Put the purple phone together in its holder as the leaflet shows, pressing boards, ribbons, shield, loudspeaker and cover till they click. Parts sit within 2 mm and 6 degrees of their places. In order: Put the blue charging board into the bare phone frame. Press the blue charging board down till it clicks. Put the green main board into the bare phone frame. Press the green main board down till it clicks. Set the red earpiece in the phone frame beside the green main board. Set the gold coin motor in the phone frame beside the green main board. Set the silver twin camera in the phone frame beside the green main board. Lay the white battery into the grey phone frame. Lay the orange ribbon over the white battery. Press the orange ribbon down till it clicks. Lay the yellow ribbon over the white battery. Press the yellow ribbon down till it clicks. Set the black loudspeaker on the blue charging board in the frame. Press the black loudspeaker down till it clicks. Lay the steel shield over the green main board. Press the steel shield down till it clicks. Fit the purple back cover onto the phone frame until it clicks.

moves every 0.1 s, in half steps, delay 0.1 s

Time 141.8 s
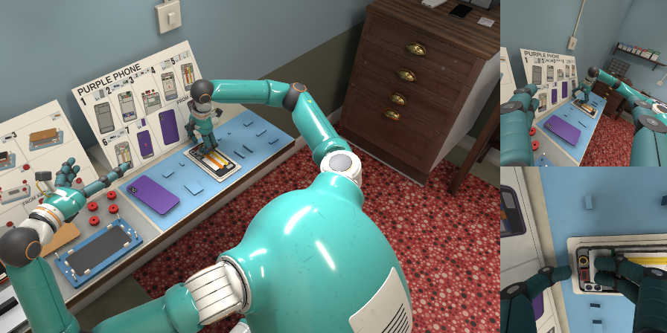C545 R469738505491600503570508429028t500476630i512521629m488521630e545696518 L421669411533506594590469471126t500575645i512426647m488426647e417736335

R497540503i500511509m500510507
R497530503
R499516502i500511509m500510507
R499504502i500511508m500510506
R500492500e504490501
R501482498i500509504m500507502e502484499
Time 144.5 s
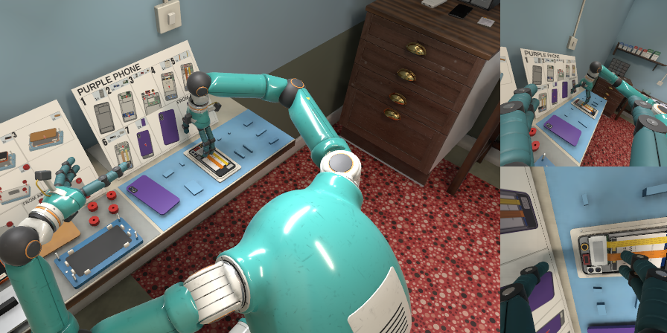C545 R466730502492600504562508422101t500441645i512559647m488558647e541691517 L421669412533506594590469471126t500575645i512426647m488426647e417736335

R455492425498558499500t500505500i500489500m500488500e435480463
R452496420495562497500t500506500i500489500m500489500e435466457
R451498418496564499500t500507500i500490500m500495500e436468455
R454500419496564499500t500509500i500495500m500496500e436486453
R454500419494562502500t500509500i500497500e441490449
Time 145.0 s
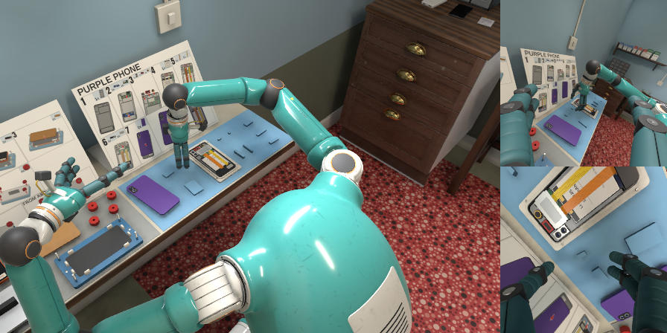C545 R455729482498600504515504401077t500449646i512543647m488542647e524685506 L421669412533507594590469471126t500575645i512426647m488426647e417736335

R451504418494564502500t500499500
R451506418494564502500t500501500i500494500m500494500
R454510421494560502500t500503500i500499500m500499500
R462512434495552503500t500504500i500499500m500499500
R470514448497542503500i500502500m500502500
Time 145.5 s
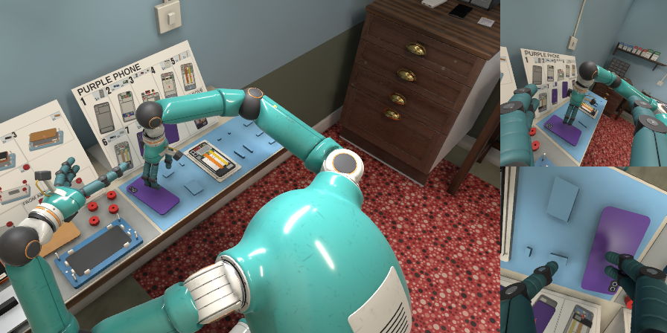C545 R442730460500600499459499409066t500455646i512538647m488538647e508684491 L421669412533507594590469471126t500575645i512426647m488426647e417736335

R480512464497530503500t500502500
R488510478499518502500
R496504491499510502500
R498502499
hold
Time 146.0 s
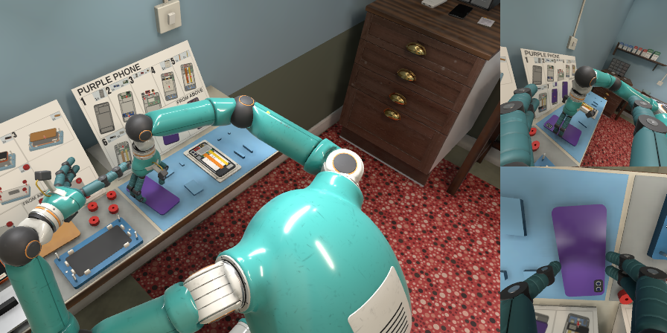C545 R437732451498600497437497422064t500458646i512540647m488540647e504686486 L421669412533507594590469471126t500575645i512426647m488426647e417736335

hold
R502504499500498500500
R502510499
R502512499500498500500
R502510499
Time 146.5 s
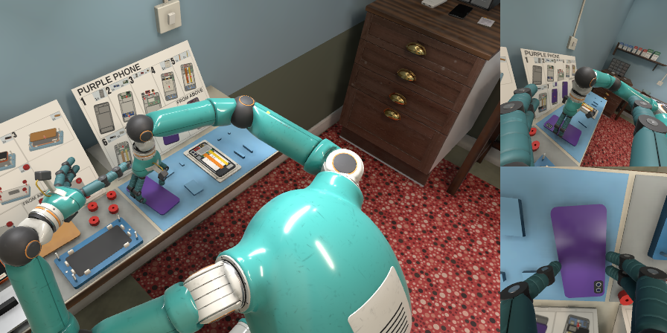C545 R437733451498600497438496422064t500458646i512540647m488540647e504686486 L421669412533506594590469471126t500575645i512426647m488426647e417736335

R502508499
R500506500
Re502496501
R500502500
hold
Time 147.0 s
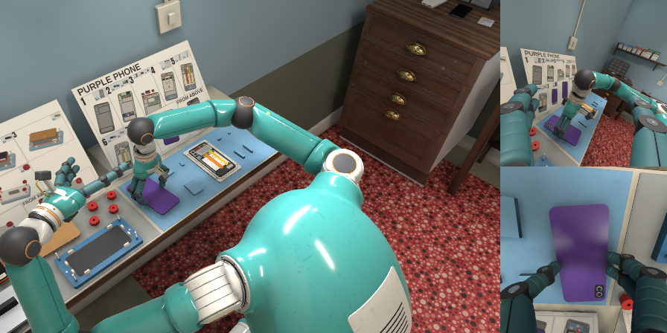C545 R438735451498600497438496422064t500459646i512540647m488540647e504687486 L421669412533507594590469471126t500575645i512426647m488426647e417736335

hold
Rt500504500i500496500m500496500
Rt500505500i500495500m500495500
hold
Rt500505500i500495500m500495500
Rt500505500i500495500m500495500
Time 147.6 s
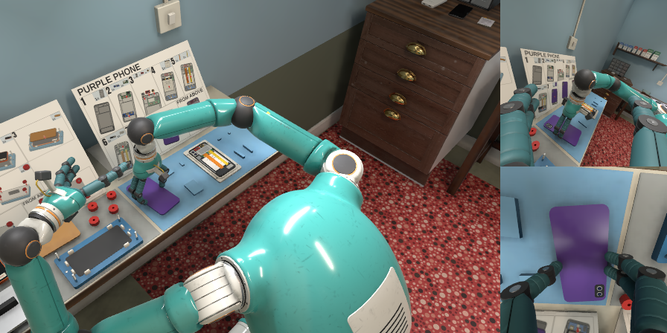C545 R438735451498600497438496422060t500461646i512538647m488537647e504687486 L421669412533506594590469471126t500575645i512426647m488426647e417736335

Rt500505500i500495500m500499500
Rt500505500i500495500
Rt500502500i500495500
Rt500503499i500498499m500498499
Rt500506499i500495499m500495499
Rt500508499i500494499m500494499
Rt500508499
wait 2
R500496500
R500488500
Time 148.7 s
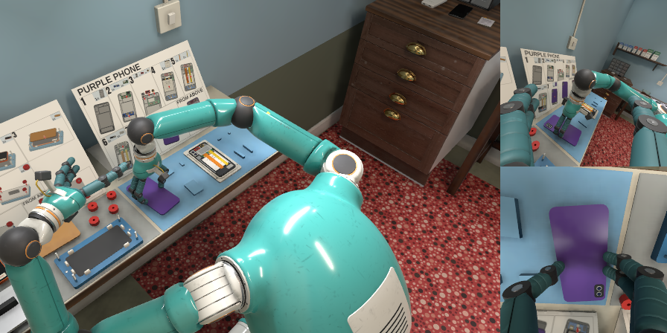C545 R438735451498600497438496422055t500464646i512536647m488536647e504687486 L421669412533506594590469471126t500575645i512426647m488426647e417736335

R500482500
R502482501
R514484513
R528484528502504499500
R545486546
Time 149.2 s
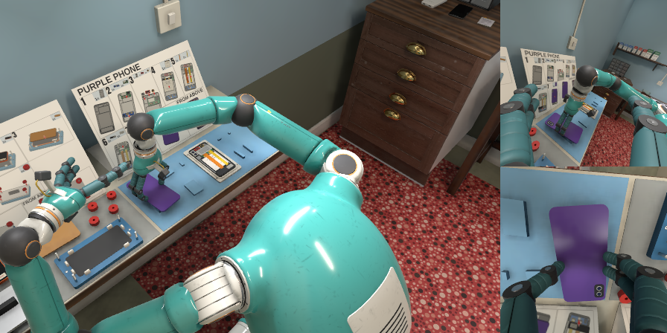C545 R439731452498600497438496421055t500464646i512536647m488536647e505685487 L421669412533506594590469471126t500575645i512426647m488426647e417736335

R560490557500504500500e558490563
R571494566500506500500e568494569
R574494569e573498566
R575498573499504498500
R575500571499504498500
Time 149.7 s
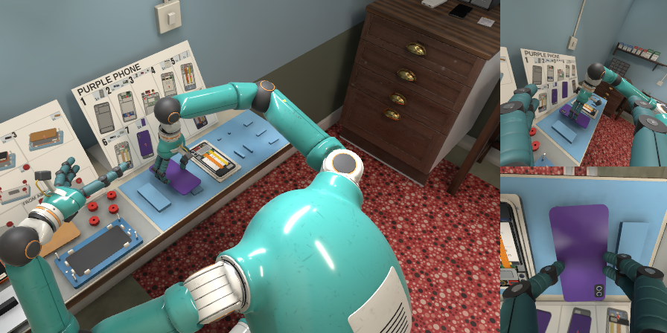C545 R455728467497600498435497424055t500464646i512536647m488536647e520683503 L421669412533506594590469471126t500575645i512426647m488426647e417736335

R577502573499506498500
R574504569
R563508560500504500500
R550510547500506500500e562500523
R533508533
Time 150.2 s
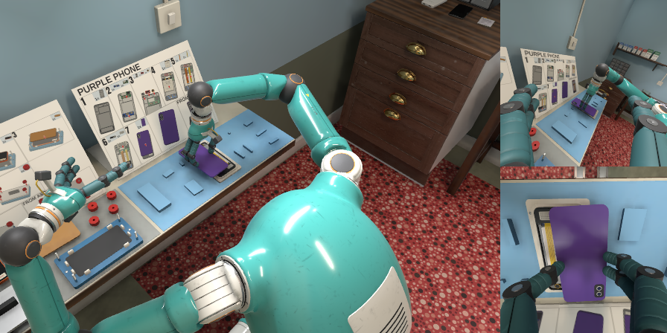C545 R474729486497600498432496427055t500464646i512536647m488536647e542686516 L421669412533506594590469471126t500575645i512426647m488426647e417736335

R520506520499502498500
R508504508
hold
hold
R498506499
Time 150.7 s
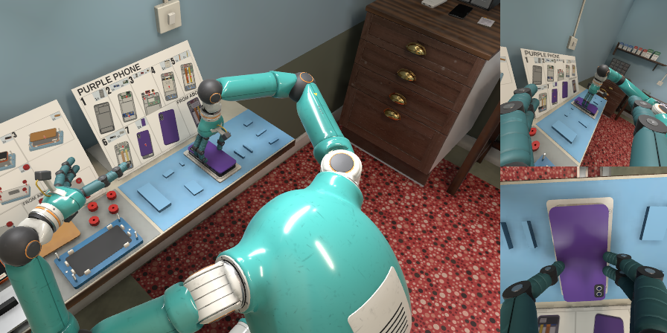C545 R479731491498600498430497428055t500464646i512536647m488536647e549686518 L421669412533506594590469471126t500575645i512426647m488426647e417736335

R499512498
R500514500
R500510500
R500508500
R499506498
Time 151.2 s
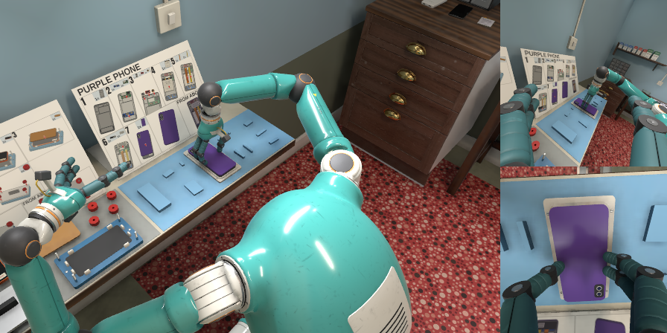C545 R479733491498600498430497429055t500464646i512536647m488536647e548687519 L421669412533506594590469471126t500575645i512426647m488426647e417736335

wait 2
R500504500
R500506500
R500510500
R500512500
R500514500
R500518500
R500520500
R501522502
R501524502
R502526501
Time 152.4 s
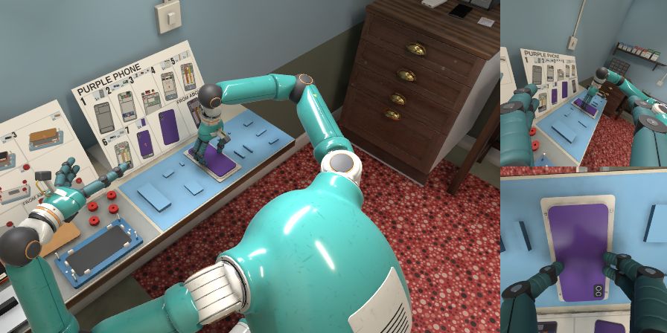C545 R479734490497600498430496429055t500463646i512535646m488535646e548688519 L421669411533506594590469471126t500575645i512426647m488426647e417736335

R502528501
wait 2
R501522502
R501518502
R501514502
R501510502501500498500
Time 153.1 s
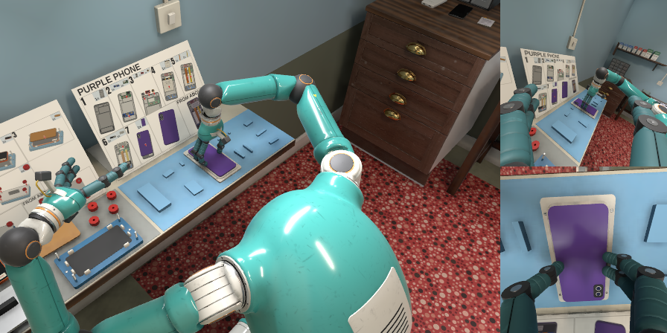C545 R479734490497600498430496429055t500463645i512535646m488535646e549688519 L421669411533506594590469471126t500575645i512426647m488426647e417736335

R500506500
R500502500
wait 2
R502502499t500507499i500495500m500496500
R504502499t500502499i500499500m500499500
R504500499t500496500i500505500m500505500
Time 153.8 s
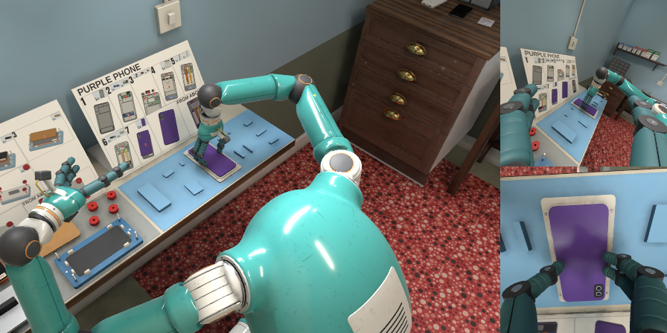C545 R479734490498600498430497429055t500463646i512535646m488535647e548688519 L421669412533506594590469471126t500575645i512426647m488426647e417736335

R502496499t500494500i500506500m500506500
R500486500t500493500i500507500m500507500
R500478500500502500500t500496500i500504500m500504500
R500484500
hold
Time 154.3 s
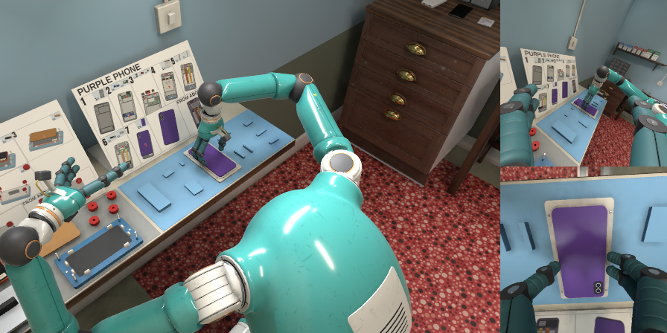C545 R479731490498600498430497429067t500457645i512541646m488541647e548687518 L421669412533506594590469471126t500575645i512426647m488426647e417736335

R500500500
hold
R500496500502498501500t500496500i500504500m500504500
R502482499511494510500t500487500i500513500m500513500
R506462498517488518500t500480500i500520500m500520500
R514438496520486522500t500482500i500518500m500518500
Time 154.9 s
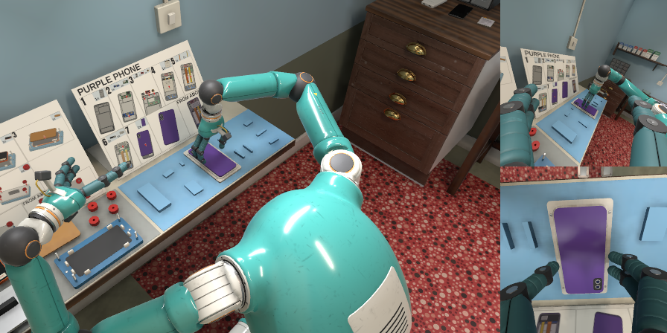C545 R480729490495600501431498428075t500453646i512545647m488545647e549685518 L421669412533506594590469471126t500575645i512426647m488426647e417736335

R520424499521484524500e543458499
R535418501521484524500
R550422501519484524500
R558446501517486525500i500501500
R556476502517486525500
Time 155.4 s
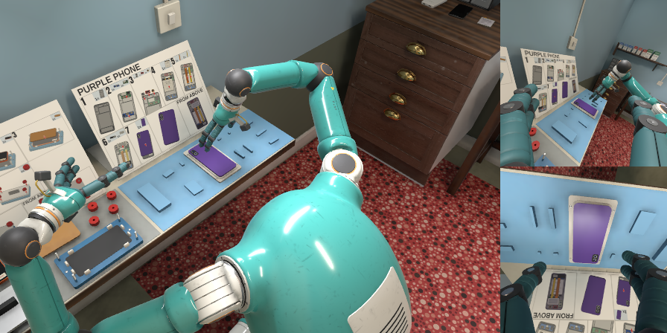C545 R487710490472594518442498418110t500436646i512563647m488563647e563676519 L421669412533506594590469471126t500575645i512426647m488426647e417736335

R542498501514488521500
R525508500508490514500
R510508499
R502504499501498502500
R500500500500500500500
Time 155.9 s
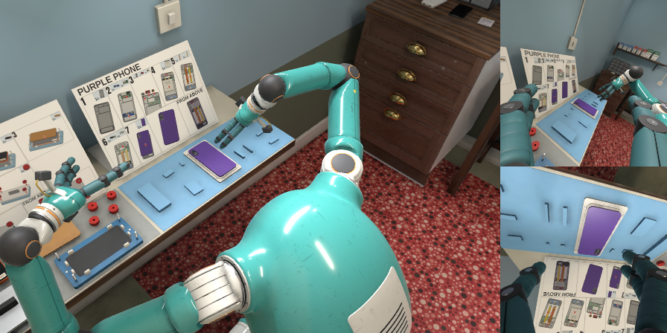C545 R496708491455586524450498413111t500435646i512564647m488563647e580677519 L421669412533506594590469471126t500575645i512426647m488426647e417736335

hold
R500500500
hold
hold
hold
